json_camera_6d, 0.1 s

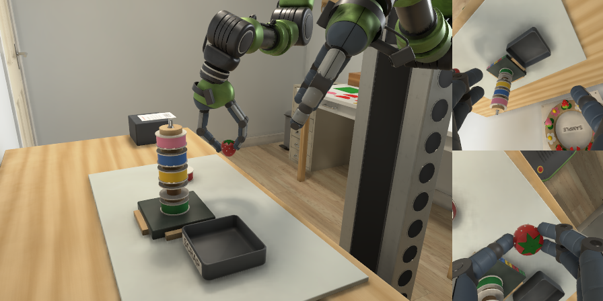R 4 -16 819, 27 92 28, 94 -19 -28, 27, tips 0 -23 145, 12 20 146, -12 21 146. L 109 -61 506, -42 80 43, -29 33 -90, 103, tips 0 61 146, 12 -59 147, -12 -59 147. Base. Camera 388, 0 -94 -34
{"right": {"position": [0.004, -0.016, 0.819], "rotation": [0.201, -0.339, 0.919, 0.941, -0.192, -0.277], "gripper": 0.027, "thumb": [0.000, -0.023, 0.145], "index": [0.012, 0.020, 0.146], "middle": [-0.012, 0.021, 0.146]}, "left": {"position": [0.109, -0.061, 0.506], "rotation": [0.861, 0.500, -0.097, -0.291, 0.327, -0.899], "gripper": 0.103, "thumb": [0.000, 0.061, 0.146], "index": [0.012, -0.059, 0.147], "middle": [-0.012, -0.059, 0.147]}, "base": [0.000, 0.000, 0.000]}

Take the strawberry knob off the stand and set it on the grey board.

{"right": {"position": [0.003, 0.011, 0.829], "rotation": [0.201, -0.339, 0.919, 0.941, -0.192, -0.277], "gripper": 0.012, "thumb": [0.000, -0.015, 0.143], "index": [0.012, 0.014, 0.144], "middle": [-0.012, 0.014, 0.144]}, "left": {"position": [0.108, -0.033, 0.516], "rotation": [0.860, 0.500, -0.097, -0.291, 0.327, -0.899], "gripper": 0.104, "thumb": [0.000, 0.061, 0.145], "index": [0.012, -0.060, 0.146], "middle": [-0.012, -0.060, 0.146]}, "base": [0.000, 0.000, 0.000]}
